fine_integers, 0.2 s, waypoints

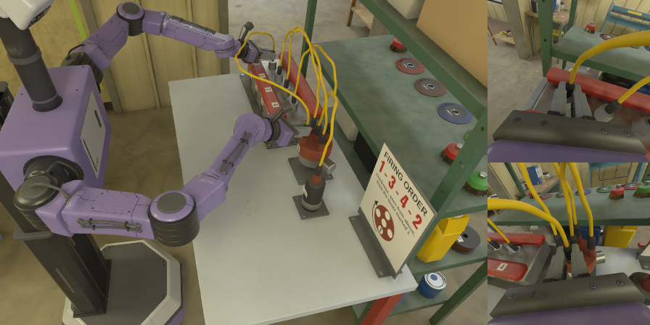R 712 7 192, 85 35 -39, 38 -92 0, 15. L 709 495 148, 89 24 -38, 26 -97 0, 15. Base. Camera 416 -791 935, 10 68 -73, 99 -14 1
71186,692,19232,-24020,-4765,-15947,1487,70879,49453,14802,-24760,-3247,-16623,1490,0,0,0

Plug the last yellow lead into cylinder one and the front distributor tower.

71421,769,17118,-24135,-4956,-15742,0,71116,49539,12788,-24923,-3093,-16375,0,22,-1,4
